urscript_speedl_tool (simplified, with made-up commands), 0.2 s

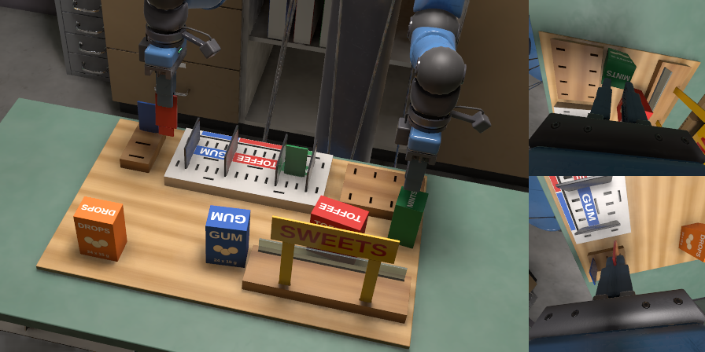R -139 891 1113, -3 100 -9, -22 -9 -97, 3. L 306 922 953, -1 100 -7, -22 -7 -97, 20. Base. Camera 1078, 3 70 72, 100 -5 0

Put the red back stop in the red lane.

right: speedl(in_tool([0.254, -0.042, -0.032, -0.21, 0.06, 0.00]), a=5)
right: rq_move(255)
left: speedl(in_tool([0.000, 0.000, 0.000, 0.00, 0.00, 0.00]), a=5)
left: rq_move(200)
set_base([0.000, 0.000, 0.00])
